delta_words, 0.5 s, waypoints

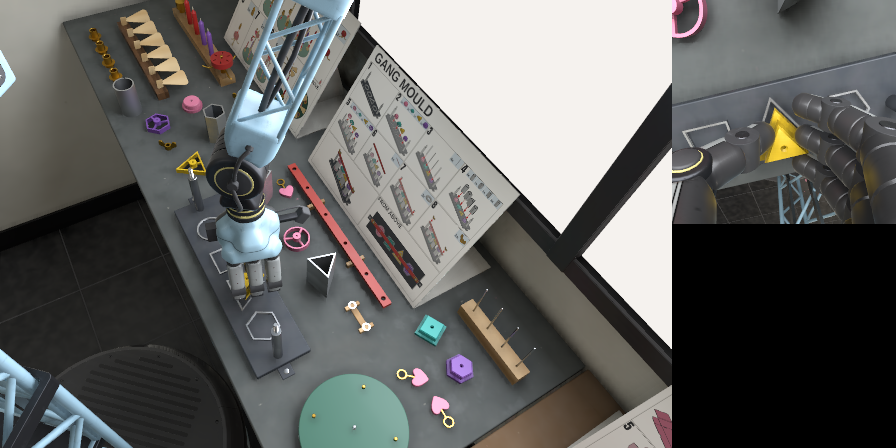R -102 834 468, 0 100 -9, 26 -8 -96, 17, tips 0 -20 175, 30 15 177, 0 20 179, -30 20 178. Camera 905, 5 82 57, 100 -6 0

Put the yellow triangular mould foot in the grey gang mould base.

R down 8 tipaway 0 close 14t500506498i500500500m500494497r500495498
